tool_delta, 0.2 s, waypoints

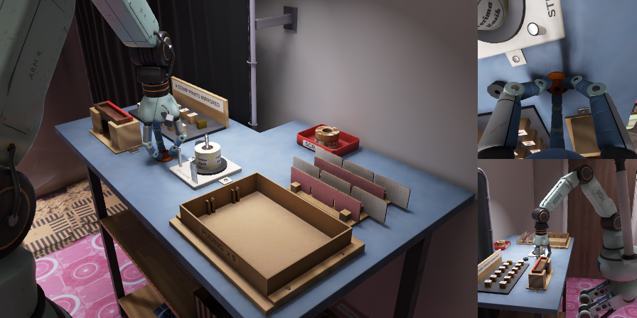R -198 462 919, -1 100 0, -100 -1 9, 18, tips 0 -18 145, 14 8 145, -15 8 145. Base. Camera 481, -1 47 88, 100 3 0

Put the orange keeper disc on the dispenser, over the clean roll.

R500500500500500500485t500511495i486492492m515492492 B500500500
